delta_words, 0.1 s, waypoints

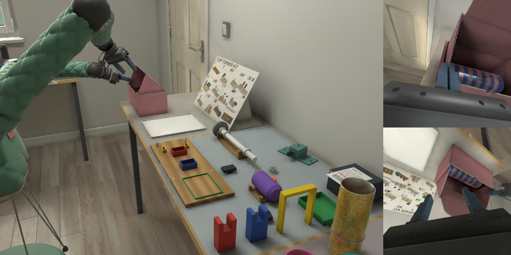R -314 386 1587, 47 80 37, -84 28 46, 66. L -356 504 1830, 85 38 35, 40 -5 -91, 2. Base. Camera 643, -1 40 92, 100 2 0

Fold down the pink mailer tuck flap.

R left 1 up 12 away 14 tipnear 3 ccw 4 tipleft 1 open 14 L left 1 down 1 tipleft 1 open 1 B500501500
